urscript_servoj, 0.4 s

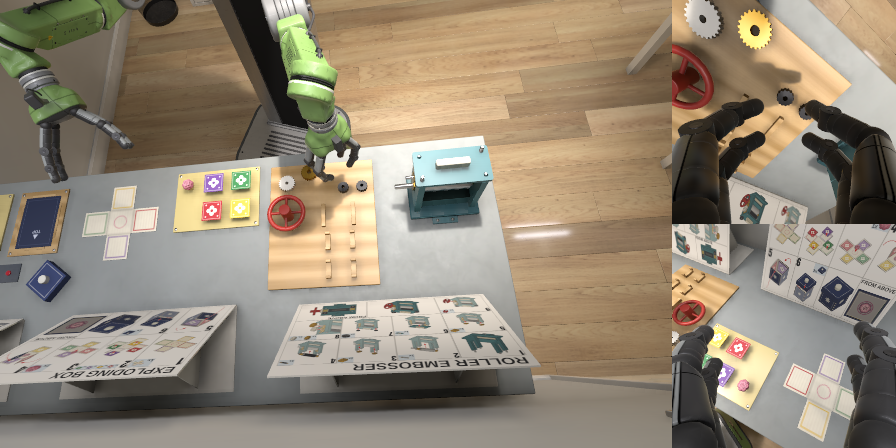R joints -2 -29 75 74 62 -95 78, 566 -45 266, 55 56 -62, 74 -67 5, 126, tips 18 -74 147, 18 74 147, -18 74 147, -18 -74 147. L joints 35 -27 61 82 124 141 55, 380 407 119, 8 7 -99, -82 58 -2, 38, tips 18 27 147, 18 -27 146, -18 -27 147, -18 27 147. Torso joints 753. Base. Camera 762 632 918, -29 -21 -94, -31 94 -12
servoj([-0.0330, -0.5054, 1.3038, 1.2950, 1.0824, -1.6567, 1.3572]) # right
rq_move(0) # right
set_thumb([0.018, -0.074, 0.147]) # right
set_index([0.018, 0.074, 0.147]) # right
set_middle([-0.018, 0.074, 0.147]) # right
set_ring([-0.018, -0.074, 0.147]) # right
servoj([0.6026, -0.4709, 1.0608, 1.4279, 2.1718, 2.4627, 0.9648]) # left
rq_move(179) # left
set_thumb([0.018, 0.027, 0.147]) # left
set_index([0.018, -0.027, 0.146]) # left
set_middle([-0.018, -0.027, 0.147]) # left
set_ring([-0.018, 0.027, 0.147]) # left
set_torso([0.753])
set_base([0.000, 0.000, 0.0000])

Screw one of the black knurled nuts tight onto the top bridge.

servoj([-0.0330, -0.5041, 1.3013, 1.2944, 1.0818, -1.6550, 1.3552]) # right
servoj([0.6008, -0.4641, 0.8511, 1.5732, 2.3486, 2.2168, 1.1576]) # left
rq_move(178) # left
set_index([0.018, -0.026, 0.146]) # left
set_middle([-0.018, -0.026, 0.147]) # left
set_base([0.000, 0.000, -0.0004])
